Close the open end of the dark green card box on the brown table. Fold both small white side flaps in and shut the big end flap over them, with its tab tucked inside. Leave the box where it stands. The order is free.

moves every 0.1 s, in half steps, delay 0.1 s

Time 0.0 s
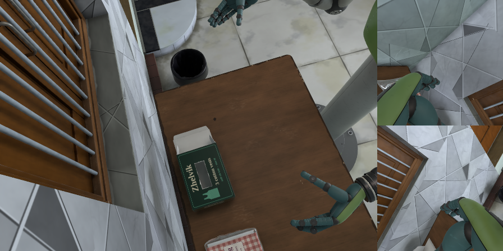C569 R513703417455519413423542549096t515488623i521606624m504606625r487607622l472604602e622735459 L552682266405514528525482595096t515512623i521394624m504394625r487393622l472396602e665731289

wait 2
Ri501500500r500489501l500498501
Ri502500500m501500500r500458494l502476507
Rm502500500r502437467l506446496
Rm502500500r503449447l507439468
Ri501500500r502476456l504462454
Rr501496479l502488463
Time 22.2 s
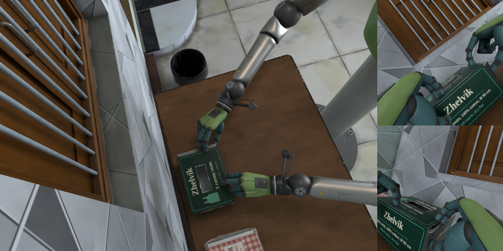C569 R497753321481568429433438458039t514520624i524574625m506575626r490540566l479539560e570718432 L514752287432573502573568497040t515481625i524426625m506426625r490460566l479461560e648724273

R505494493509508509500t512500500m499495499
R503492492514514514500m499495499
R501496490514518516500e477480503
R499500490516522516500e481482493 L502516502
R497502490518522517500t508505499
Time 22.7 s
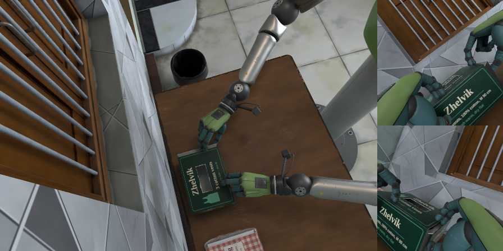C569 R497752321469572438436436458041t517516625i524574625m506572625r490540566l479539560e566715434 L514752287432573502573568497040t515481625i524426625m506426625r490460566l479461560e648724274

R497504490518524517500m500498499
R500504488518524517500t504506499m500500499
R500506488518524517500t503505500 Lm500510499
R502510488518524515500t502505500m500501500
R504510488515526510500t501504500m501502501
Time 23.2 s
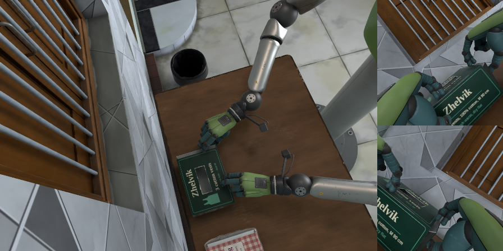C569 R495752321445574462437433460038t520519624i524574625m506571624r490540566l479539560e566714426 L514752287432573502573568497040t515481625i524426625m506426625r490460566l479461560e648724274

R506508489507528505500t501504500m501502501 Lm500510498
R506508489502530502500t501503500m501502501
R504506488500528500500e517504452
R503506490500518500500t504502501i500498500
R501506492500510500500t506501501
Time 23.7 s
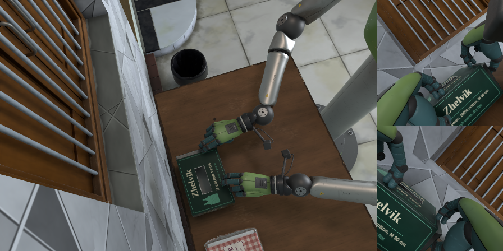C569 R496753320436574479431433472038t513521624i524576626m507574625r490540566l479539560e570716417 L514752287432573502573568497040t515481625i524426625m506426626r490460566l479461560e648724274

Rt507500501 Lm501509498
Ri500497500
Rt506499500
Ri500497500
Rt505499500i500496499
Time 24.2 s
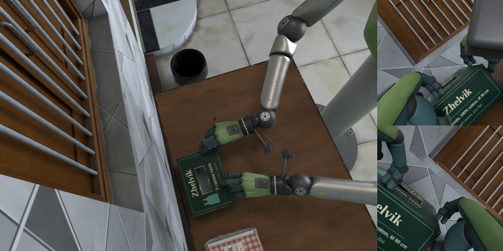C569 R497753320435574482430433475038t515522625i524575626m507574625r490540566l479539560e571716415 L514752287432573502573568497040t515481625i524426625m506426625r490460566l479461560e648724274

Rt505498500
hold
Rt505498500 Lm501509498
hold
R501506496t504498500
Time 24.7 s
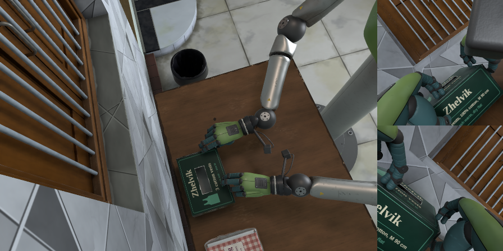C569 R496753319435574482430433475039t516521624i524575625m507574625r490540566l479539560e571716415 L514752287432573502573568497040t515481625i524426625m506426625r490460566l479461560e648724274

Rt504497500i500496500 Lm500509498
hold
Ri499496500 Lm499509498
Rt503497501
Li500499500
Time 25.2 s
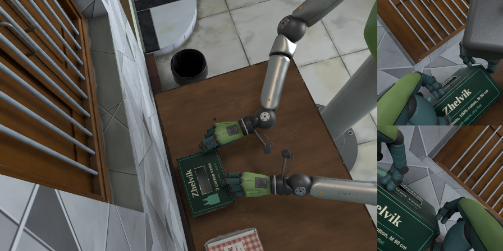C569 R496753319435574482431433475039t516520624i524574625m507574625r490540566l479539560e571716415 L514752288432573502573568497040t515481625i524426625m507426625r490460566l479461560e648724274

hold
hold
R497492506501492492500
R498474518500482486500t503495500i500499500m500502500 L500512500
R507458537498480486500t503489500i500507500m500508500 L502498500m499509499
